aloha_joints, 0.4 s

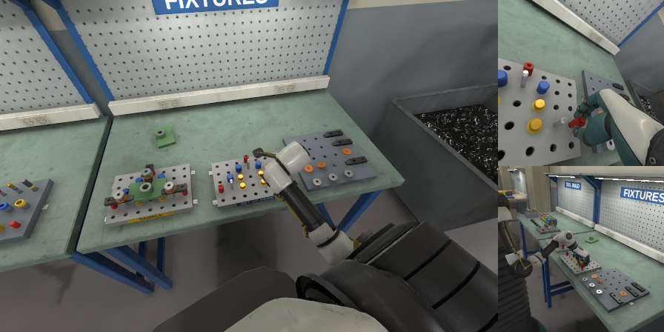R joints -2 22 113 -5 -86 50, 406 -394 927, 0 0 -100, 71 -70 0, 12, tips 15 33 124, 24 59 125, 6 61 126, -10 43 56, -22 42 51. Torso joints 437. Base. Head -30 50. Camera 58 -43 1535, 56 -32 -77, -50 -87 0
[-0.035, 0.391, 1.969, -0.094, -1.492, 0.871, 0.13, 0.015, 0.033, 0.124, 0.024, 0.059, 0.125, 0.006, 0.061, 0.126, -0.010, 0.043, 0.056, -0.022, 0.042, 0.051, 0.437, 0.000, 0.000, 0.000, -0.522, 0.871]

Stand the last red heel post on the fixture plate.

[-0.048, 0.373, 1.927, -0.113, -1.439, 0.875, 0.00, 0.016, 0.043, 0.121, 0.023, 0.054, 0.123, 0.006, 0.055, 0.123, -0.010, 0.042, 0.056, -0.022, 0.042, 0.051, 0.437, 0.000, 0.000, 0.000, -0.522, 0.871]
